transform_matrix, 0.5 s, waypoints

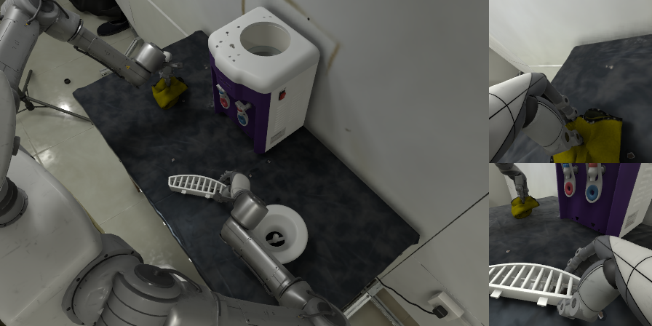R 481 -26 28, -21 53 -82, 93 36 0, 40, tips 14 21 134, 25 79 136, 7 76 135, -11 71 131. L 699 420 60, 1 0 -100, -75 -66 -1, 12, tips 15 -27 135, 26 -53 136, 10 -57 138, -11 -52 132. Base. Camera 100 -424 1088, 41 32 -85, 64 -77 1
right matrix: -0.300 0.931 -0.208 0.481 0.764 0.365 0.533 -0.026 0.572 0.001 -0.820 0.028; gripper: 0.040; thumb: 0.014 0.021 0.134; index: 0.025 0.079 0.136; middle: 0.007 0.076 0.135; ring: -0.011 0.071 0.131
left matrix: 0.658 -0.753 0.007 0.699 -0.753 -0.658 0.003 0.420 0.003 -0.007 -1.000 0.060; gripper: 0.012; thumb: 0.015 -0.027 0.135; index: 0.026 -0.053 0.136; middle: 0.010 -0.057 0.138; ring: -0.011 -0.052 0.132
base: 0.000 0.000 0.000

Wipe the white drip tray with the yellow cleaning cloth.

right matrix: -0.292 0.935 -0.202 0.481 0.766 0.356 0.536 -0.027 0.573 0.002 -0.820 0.029; gripper: 0.025; thumb: 0.015 0.040 0.130; index: 0.024 0.068 0.133; middle: 0.007 0.070 0.133; ring: -0.011 0.069 0.130
left matrix: 0.569 -0.822 0.004 0.668 -0.822 -0.569 0.000 0.391 0.002 -0.003 -1.000 0.116; gripper: 0.000; thumb: 0.021 -0.070 0.118; index: 0.019 -0.033 0.125; middle: 0.005 -0.041 0.130; ring: -0.011 -0.051 0.131
